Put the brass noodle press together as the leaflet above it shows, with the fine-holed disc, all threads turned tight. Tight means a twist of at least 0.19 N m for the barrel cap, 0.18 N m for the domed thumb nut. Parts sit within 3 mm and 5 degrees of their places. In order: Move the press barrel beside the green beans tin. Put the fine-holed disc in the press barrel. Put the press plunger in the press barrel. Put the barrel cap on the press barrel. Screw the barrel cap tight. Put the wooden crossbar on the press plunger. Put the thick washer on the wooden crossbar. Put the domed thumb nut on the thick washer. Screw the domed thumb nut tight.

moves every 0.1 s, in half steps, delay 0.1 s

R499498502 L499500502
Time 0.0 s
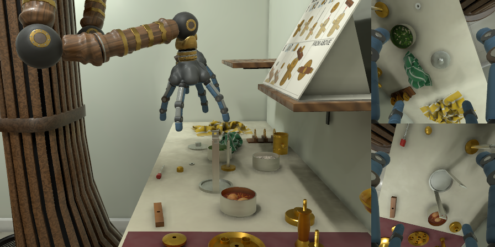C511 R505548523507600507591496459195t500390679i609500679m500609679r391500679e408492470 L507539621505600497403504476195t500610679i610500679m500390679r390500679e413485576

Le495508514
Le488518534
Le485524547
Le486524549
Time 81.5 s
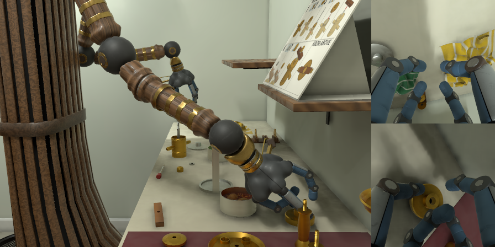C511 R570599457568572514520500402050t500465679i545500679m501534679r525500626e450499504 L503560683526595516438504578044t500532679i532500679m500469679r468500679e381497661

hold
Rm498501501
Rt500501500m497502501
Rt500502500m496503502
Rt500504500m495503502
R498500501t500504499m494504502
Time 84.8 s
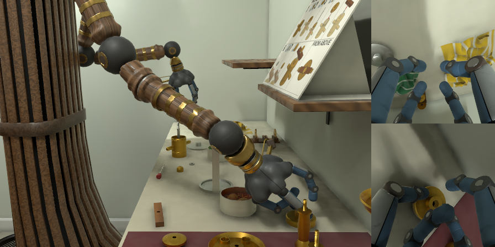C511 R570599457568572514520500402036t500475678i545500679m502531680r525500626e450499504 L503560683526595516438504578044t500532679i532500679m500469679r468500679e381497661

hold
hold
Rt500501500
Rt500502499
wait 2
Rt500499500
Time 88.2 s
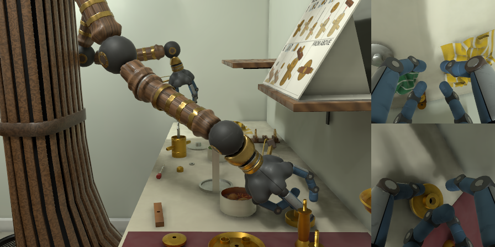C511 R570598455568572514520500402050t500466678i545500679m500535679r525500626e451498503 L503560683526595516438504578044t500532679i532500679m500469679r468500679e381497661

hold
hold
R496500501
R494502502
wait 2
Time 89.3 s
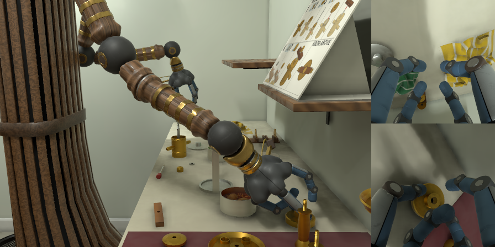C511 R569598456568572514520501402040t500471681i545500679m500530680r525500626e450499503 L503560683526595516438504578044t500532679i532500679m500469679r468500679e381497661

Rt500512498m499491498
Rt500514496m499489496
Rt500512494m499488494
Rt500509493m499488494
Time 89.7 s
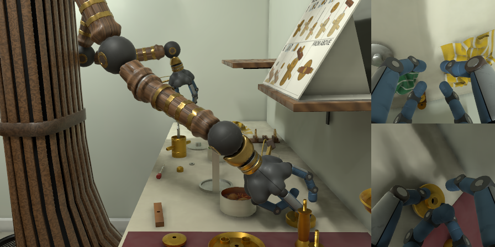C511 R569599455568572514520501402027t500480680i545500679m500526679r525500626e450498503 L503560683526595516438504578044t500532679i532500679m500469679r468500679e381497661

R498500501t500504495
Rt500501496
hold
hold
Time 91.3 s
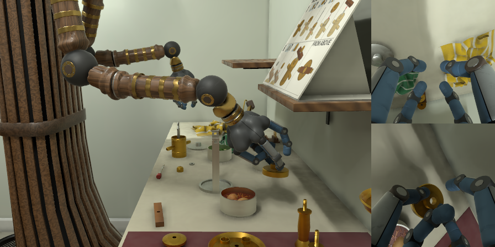C511 R559573490563576518529498404026t500478681i545500679m497523678r525500626e417508510 L503560683526595516438504578044t500532679i532500679m500469679r468500679e381497661

R466456598499492502500
R464458598501492502500
R463460596502492501500
R461462597502492501500
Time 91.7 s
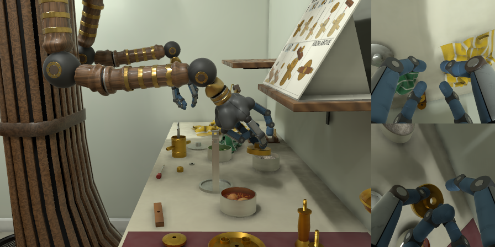C511 R552564512560577520534498406026t500478681i545500679m497523678r525500626e406508508 L503560683526595516438504578044t500532679i532500679m500469679r468500679e381497661

R457466598502492499500
R457468598504492499500
R455472597504492499500
R455474597504492499500e473496482
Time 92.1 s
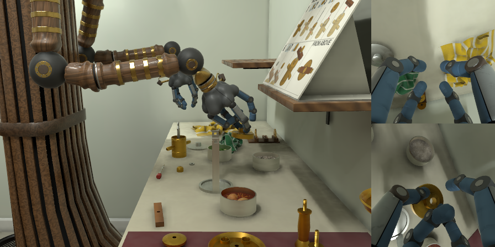C511 R543557534559577524539499408026t500478681i545500679m497523678r525500626e397508505 L503560683526595516438504578044t500532679i532500679m500469679r468500679e381497661

R453476597503492497500e477496481
R451478596503492497500
R449480596505492497500
R447482597505492497500
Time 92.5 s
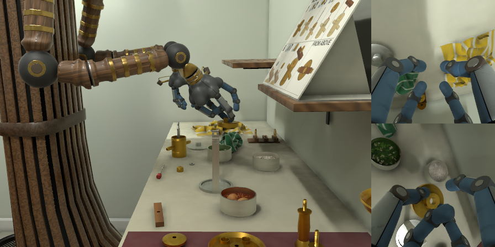C511 R532553556559575529544500410026t500478681i545500679m497523678r525500626e392507502 L503560683526595516438504578044t500532679i532500679m500469679r468500679e381497661

R445486597503492497500
R444488595503492497500
R442492596501492498500
R442494594501492498500
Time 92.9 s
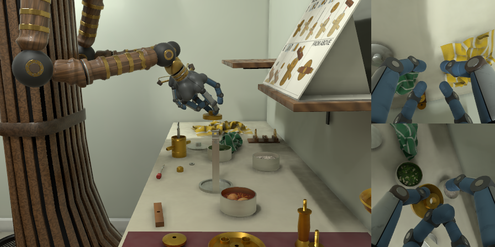C511 R520551578559573533549500413026t500478681i545500679m497523678r525500626e389506501 L503560683526595516438504578044t500532679i532500679m500469679r468500679e381497661

R442496594501490498500e503500497
R441498592501490498500e508502500
R442500586502490499500
R446502578502492499500
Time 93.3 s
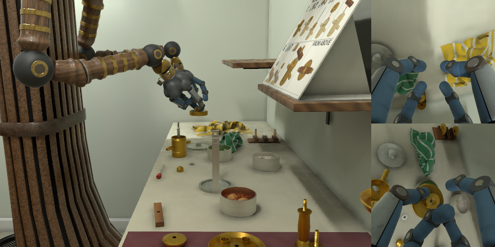C511 R508550598558572538555500416026t500478681i545500679m497523678r525500626e390507502 L503560683526595516438504578044t500532679i532500679m500469679r468500679e381497661

R452506568502494499500
R459508556502494499500
R469506539
R478506526
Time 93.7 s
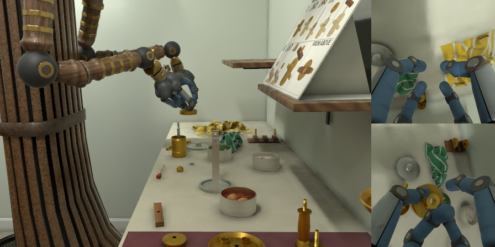C511 R499552612557572540558500418026t500478681i545500679m497523678r525500626e392507504 L503560683526595516438504578044t500532679i532500679m500469679r468500679e381497661

R488504516500498500500
R492502508
hold
hold
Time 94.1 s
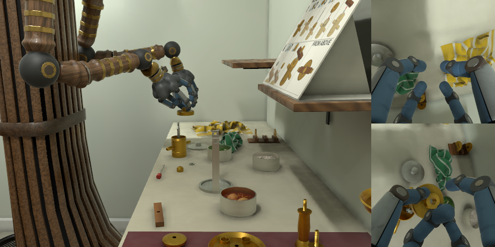C511 R498553614556572541558500419026t500478681i545500679m497523678r525500626e393507504 L503560683526595516438504578044t500532679i532500679m500469679r468500679e381497661

R497498497
hold
hold
hold
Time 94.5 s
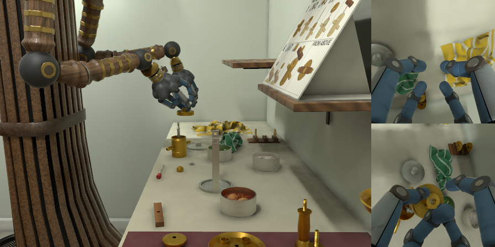C511 R498553614556572541558500419026t500478681i545500679m497523678r525500626e393507504 L503560683526595516438504578044t500532679i532500679m500469679r468500679e381497661

hold
R497498497
hold
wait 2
R495500497
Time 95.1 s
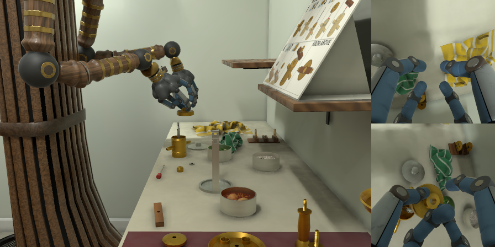C511 R497553614556572541558500419026t500478681i545500679m497523678r525500626e392507504 L503560683526595516438504578044t500532679i532500679m500469679r468500679e381497661

R490504494
R483508490
R480508489502500499500
R478510487
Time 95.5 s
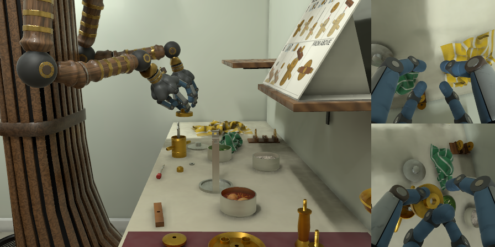C511 R495555613556572541558500419026t500478681i545500679m497523678r525500626e390507502 L503560683526595516438504578044t500532679i532500679m500469679r468500679e381497661

R478510487502500499500
R479510489
R481510491502500499500
R485510491
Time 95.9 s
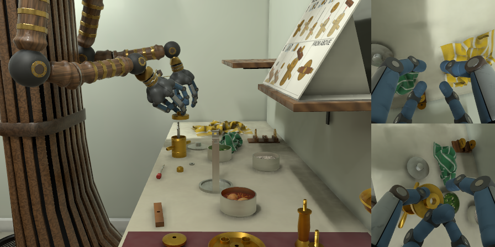C511 R491558610556571542558501419026t500478681i545500679m497523678r525500626e386506499 L503560683526595516438504578044t500532679i532500679m500469679r468500679e381497661

R490508494
R493506498
R496504499
hold
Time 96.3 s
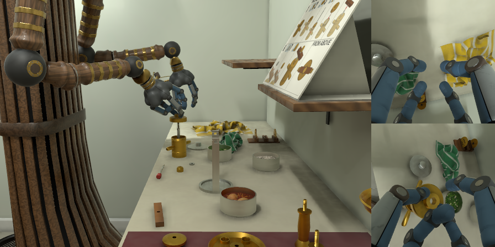C511 R490560610556571542558502419026t500478681i545500679m497523678r525500626e385506499 L503560683526595516438504578044t500532679i532500679m500469679r468500679e381497661

hold
hold
R499498496
hold
R498500499
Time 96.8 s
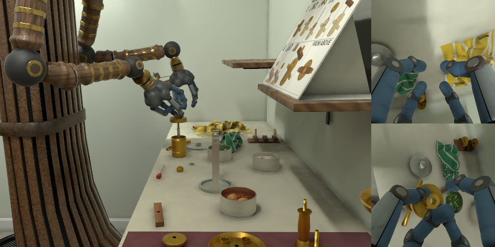C511 R490560610556571542558502419026t500478681i545500679m497523678r525500626e385506498 L503560683526595516438504578044t500532679i532500679m500469679r468500679e381497661

R498502499
R498504499
R497504497
R497504497
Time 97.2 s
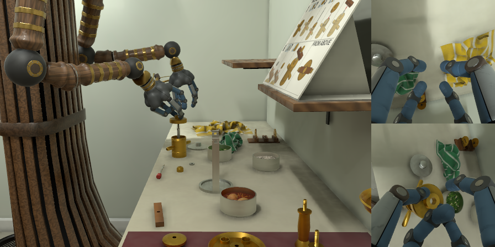C511 R490561610556571542558502419026t500478681i545500679m497523678r525500626e385506498 L503560683526595516438504578044t500532679i532500679m500469679r468500679e381497661

hold
R498500499
hold
hold
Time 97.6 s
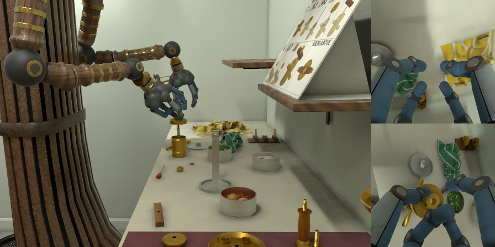C511 R490562610556571542558502419026t500478681i545500679m497523678r525500626e385506498 L503560683526595516438504578044t500532679i532500679m500469679r468500679e381497661

R499498498
hold
hold
R498506499e505500495
R498516499
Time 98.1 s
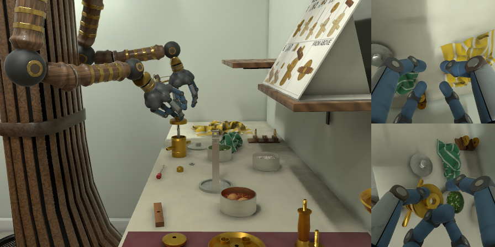C511 R490562610556571542558502419026t500478681i545500679m497523678r525500626e386506498 L503560683526595516438504578044t500532679i532500679m500469679r468500679e381497661

R498524499
R497528497
R498530499
R498532499
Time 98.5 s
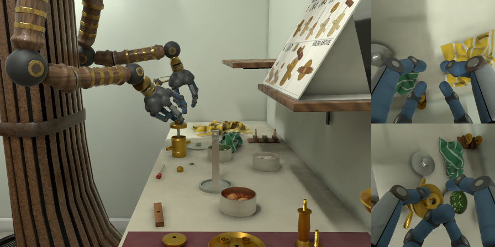C511 R490568610556571542558502419026t500478681i545500679m497523678r525500626e386506499 L503560683526595516438504578044t500532679i532500679m500469679r468500679e381497661

R496534499
R496534499
R498528499
R498520499
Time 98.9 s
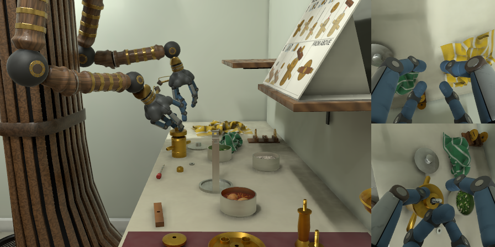C511 R489576610557571542558502419026t500478681i545500679m497523678r525500626e387506500 L503560683526595516438504578044t500532679i532500679m500469679r468500679e381497661

R496512499502500499500
R495510497
hold
hold
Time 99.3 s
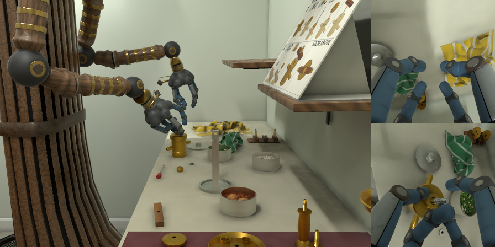C511 R489579610557571542558502419026t500479680i545500679m498524678r525500626e387506500 L503560683526595516438504578044t500532679i532500679m500469679r468500679e381497661

hold
Rt500493499m500506500
hold
Rt500492499
Rt500492499m500506500
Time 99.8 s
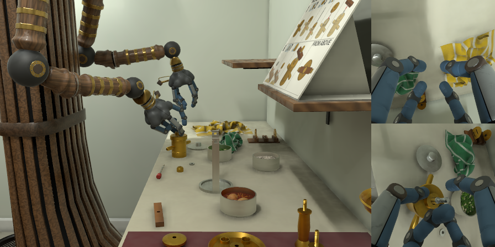C511 R489579610557571542558502419036t500473679i545500679m498528678r525500626e387506500 L503560683526595516438504578044t500532679i532500679m500469679r468500679e381497661

R499500498t500492499m501506500
Rt500489500m502507500
Rm502508501
Rt500496501
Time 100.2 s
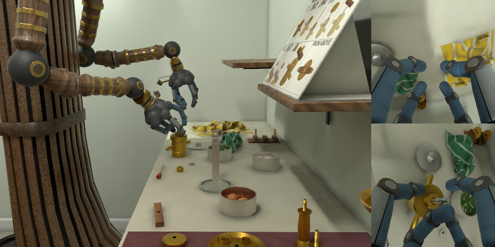C511 R489579610557571542558502419053t500462679i545500679m499535678r525500626e387506500 L503560683526595516438504578044t500532679i532500679m500469679r468500679e381497661

hold
hold
R498492499
R498486499
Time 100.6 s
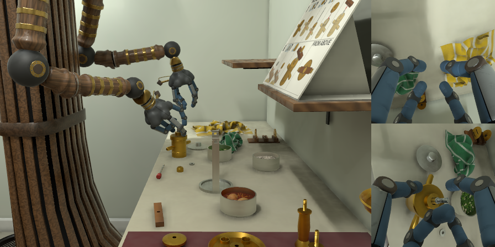C511 R489579610557571542558502419060t500460679i545500679m500540679r525500626e387506500 L503560683526595516438504578044t500532679i532500679m500469679r468500679e381497661

R498476499
R499468498
R499460498
R499458498e502500491
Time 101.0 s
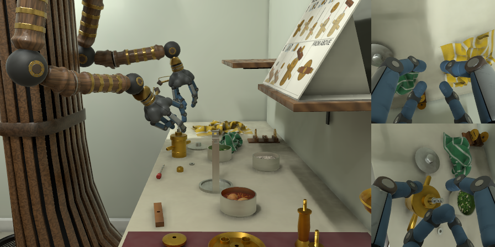C511 R489573610557571542558502419060t500460679i545500679m500540679r525500626e386506499 L503560683526595516438504578044t500532679i532500679m500469679r468500679e381497661

R498464499
R498476499
R499488498
hold
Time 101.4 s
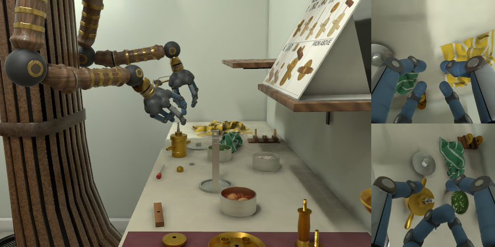C511 R489567610557571542558502419060t500460679i545500679m500540679r525500626e386506498 L503560683526595516438504578044t500532679i532500679m500469679r468500679e381497661

hold
hold
R498496499t500497499i498500499m500504500r459500542
R498494499498498499500t500491500i504500500m500509500r431500552
R498492499493492496500t500486500i510500500m500514500r433500541
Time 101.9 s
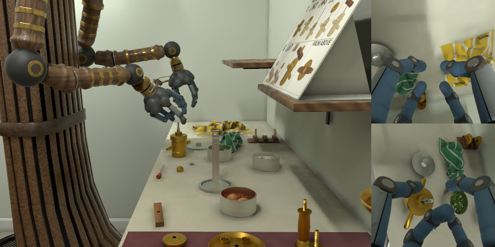C511 R489566610557571542558502419063t500458679i544500679m500541679r510500648e386506498 L503560683526595516438504578044t500532679i532500679m500469679r468500679e381497661

R499490498486486493500t500488500i511500500m500512500r451500518
R499488498477474492500r474500505
R499488498470464487500
R500490500463458485500r494500501
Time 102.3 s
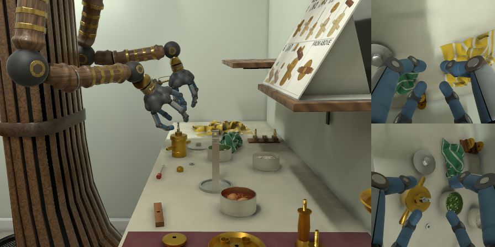C511 R489564610554573541570487430090t500445679i555500679m500554679r448500678e389506498 L503560683526595516438504578044t500532679i532500679m500469679r468500679e381497661

R500492500461454485500
R499492498461452485500
R499492498461450485500
R501492498461448485500
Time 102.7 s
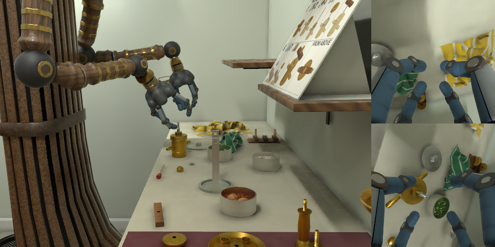C511 R489563610549579537586462466090t500445679i555500679m500555679r445500679e394507500 L503560683526595516438504578044t500532679i532500679m500469679r468500679e381497661

R500494500463448487500
R500494500464448489500
R500494500464446489500
R500494500466446490500
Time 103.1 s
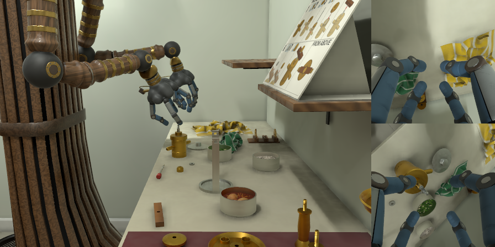C511 R490562610543584533586450514090t500445679i555500679m500555679r445500679e398508503 L503560683526595516438504578044t500532679i532500679m500469679r468500679e381497661

R500494500468444490500
R499494498468444490500
R500494500469444492500
R500496500469444494500
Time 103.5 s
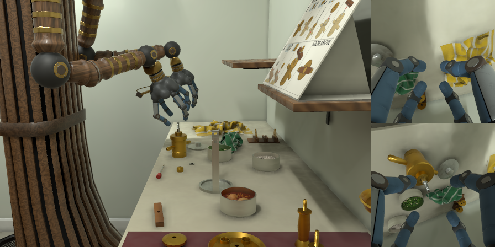C511 R490561610537588529565453560090t500445679i555500679m500555679r445500679e402508507 L503560683526595516438504578044t500532679i532500679m500469679r468500679e381497661

R499496498471442493500
R500494500471442493500
R500496500472442495500
R500496500474440494500
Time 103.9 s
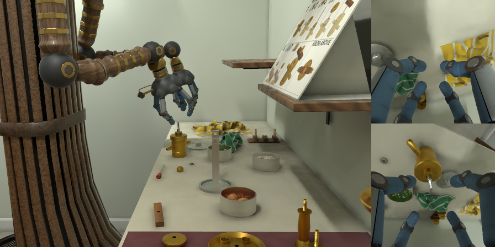C511 R490560610530593523529468590091t500445679i555500679m500555679r445500679e406508513 L503560683526595516438504578044t500532679i532500679m500469679r468500679e381497661

R499496498476440496500
R500494500477440498500
R500496500479438497500
R500496500479438497500
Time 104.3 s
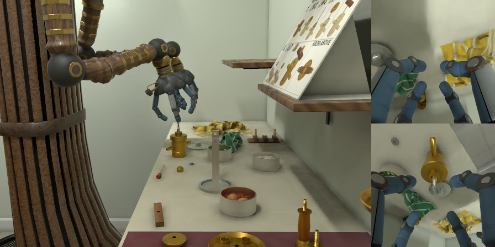C511 R490560610523596518483485598091t500445679i555500679m500555679r445500679e409508518 L503560683526595516438504578044t500532679i532500679m500469679r468500679e381497661

R502496499479438499500
R502496499482438501500
R499496498482438501500
R498496499484438500500
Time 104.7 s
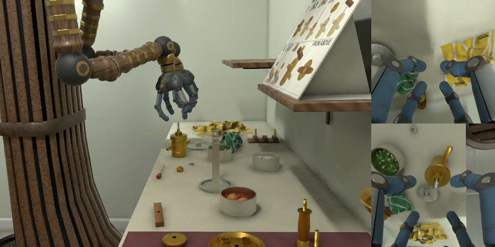C511 R490560610515598513440499580091t500445679i555500679m500555679r445500679e413508523 L503560683526595516438504578044t500532679i532500679m500469679r468500679e381497661

R500496500484438502500
R500498500485436504500
R500496500486436504500
R499498498489436505500
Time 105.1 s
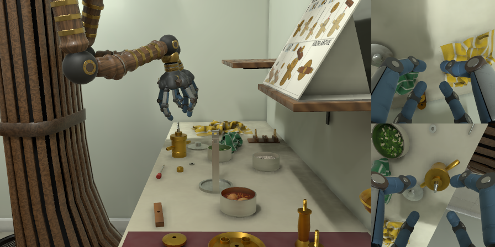C511 R491559610508599507409505542091t500445679i555500679m500555679r445500679e417507528 L503560683526595516438504578044t500532679i532500679m500469679r468500679e381497661

R500498500489438507500e513494528
R500502500491442506500
R498502501493448506500
R499502498495460503500
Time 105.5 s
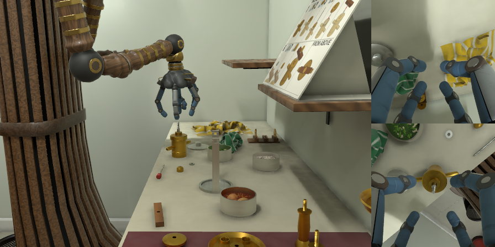C511 R491559610502600502400502496091t500445679i555500679m500555679r445500679e420506533 L503560683526595516438504578044t500532679i532500679m500469679r468500679e381497661

R498502499497472503500
R498502499498486501500
R499502498
R498502499500500500500
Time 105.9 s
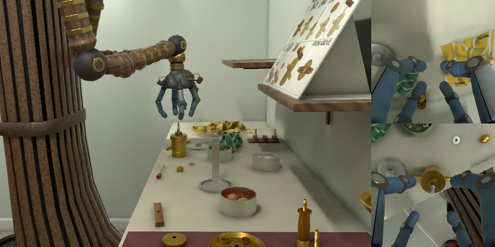C511 R491560610500600500402500478091t500445679i555500679m500555679r445500679e421505534 L503560683526595516438504578044t500532679i532500679m500469679r468500679e381497661

R498500499
hold
hold
R498508499
R498520499
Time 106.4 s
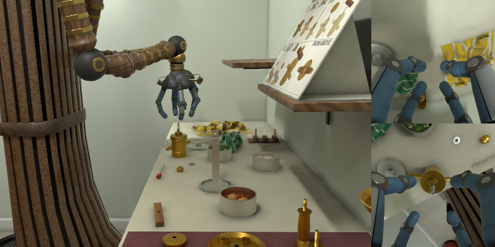C511 R491561610499600500402499479091t500445679i555500679m500555679r445500679e422505534 L503560683526595516438504578044t500532679i532500679m500469679r468500679e381497661

R498534499
R498546499
R498552499
R498552499501500498500
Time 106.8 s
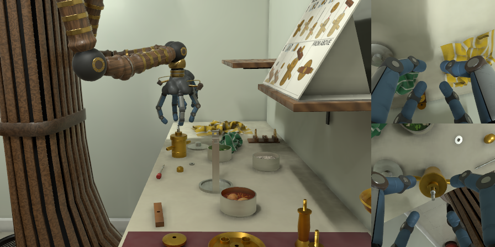C511 R491570610499600499402499479091t500445679i555500679m500555679r445500679e421505534 L503560683526595516438504578044t500532679i532500679m500469679r468500679e381497661

R498548499
R497540497
R498530499
R498522499
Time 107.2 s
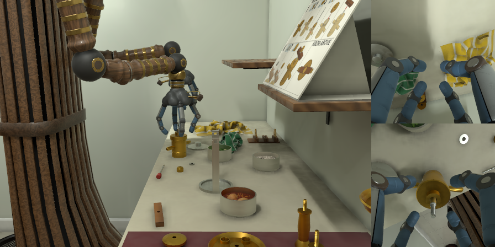C511 R491580610500600500402500479091t500445679i555500679m500555679r445500679e421505533 L503560683526595516438504578044t500532679i532500679m500469679r468500679e381497661

R499514498
R499506498
R498502499
hold
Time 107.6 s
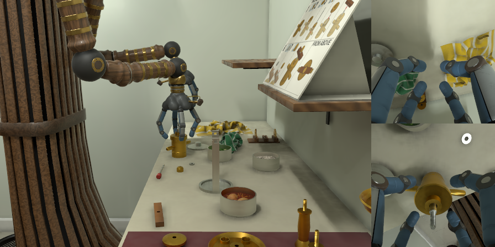C511 R491583610500600500402500479091t500445679i555500679m500555679r445500679e421505533 L503560683526595516438504578044t500532679i532500679m500469679r468500679e381497661

hold
hold
R498498499500496500500t500506500i495500500m500494500r505500500
R499498498500492500500t500511500i489500500m500489500r511500500
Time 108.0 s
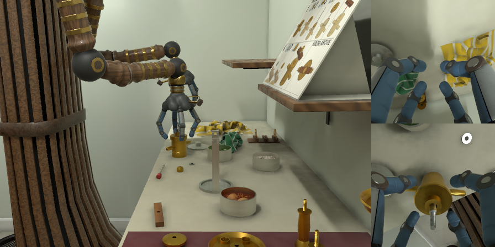C511 R491583610500600500403500477089t500446679i555500679m500554679r446500679e421505533 L503560683526595516438504578044t500532679i532500679m500469679r468500679e381497661

Rt500512500i488500500m500488500r512500500
R498498499500504500500t500510500i488500500m500490500r511500500
R498498499500520500500t500504498i494500498m500494498r506500498
R498500499500540500500t500509496i487500495m500485494r514500495
